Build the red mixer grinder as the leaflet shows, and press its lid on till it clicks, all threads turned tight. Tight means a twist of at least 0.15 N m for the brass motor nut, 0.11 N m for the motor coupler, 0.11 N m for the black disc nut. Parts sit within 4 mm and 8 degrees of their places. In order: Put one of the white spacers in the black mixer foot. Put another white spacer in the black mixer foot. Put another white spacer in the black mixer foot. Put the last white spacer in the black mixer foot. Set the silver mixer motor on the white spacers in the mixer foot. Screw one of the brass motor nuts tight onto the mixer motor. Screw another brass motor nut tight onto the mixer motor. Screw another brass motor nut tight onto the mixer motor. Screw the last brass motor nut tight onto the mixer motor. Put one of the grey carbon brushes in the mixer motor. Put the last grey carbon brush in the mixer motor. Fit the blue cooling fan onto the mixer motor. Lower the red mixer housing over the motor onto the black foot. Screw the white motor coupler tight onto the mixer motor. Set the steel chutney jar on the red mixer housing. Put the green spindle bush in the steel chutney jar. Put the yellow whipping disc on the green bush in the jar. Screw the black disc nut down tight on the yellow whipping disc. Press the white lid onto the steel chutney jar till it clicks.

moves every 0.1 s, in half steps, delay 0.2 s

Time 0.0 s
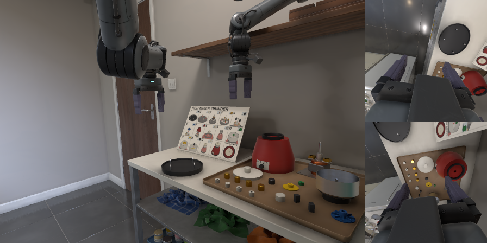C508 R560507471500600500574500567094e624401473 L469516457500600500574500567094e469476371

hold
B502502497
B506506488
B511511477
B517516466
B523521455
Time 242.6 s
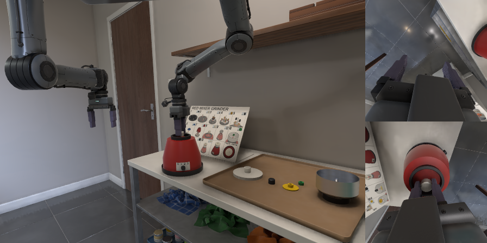C508 R497547491501600500453500412029e555451454 L409533489500600500598500480094e399479400

hold
hold
R500504502502548500500
R500504502502596500500
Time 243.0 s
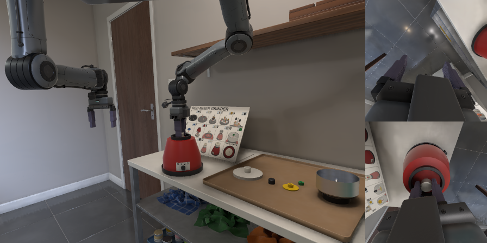C508 R497548490500600500453500412029e554451453 L409533489500600500598500480094e399479400

R500504502502614500500
R500504502502616500500
R500504502500616500500
R500504502500616500500
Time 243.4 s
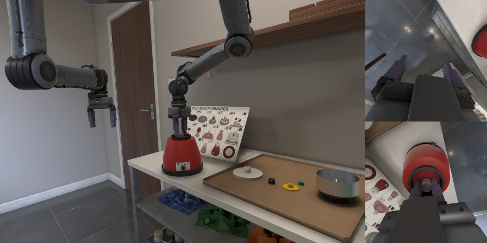C508 R497548490500600500408500461029e554455450 L409533489500600500598500480094e399479400

R500504502502616500500e484532464
R500504502502618500500
R500504502500618500500
R500504502500616500500
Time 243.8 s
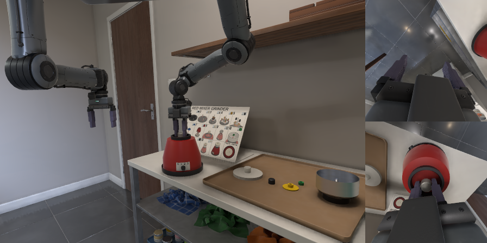C508 R497548490500600500411500545029e551461443 L409533489500600500598500480094e399479400

R500504502500616500500
R500504502500616500500
R500504502500616500500e467530457
R500504502500616500500
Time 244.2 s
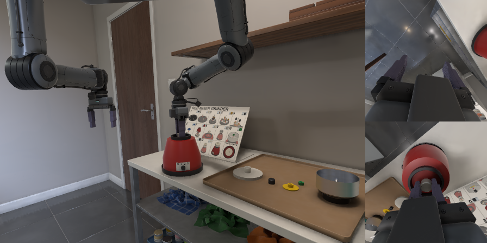C508 R497548490500600500477500597029e547467436 L409533489500600500598500480094e399479400

R500504502500616500500
R500504502500616500500
R500504502500618500500
R500504502500618500500
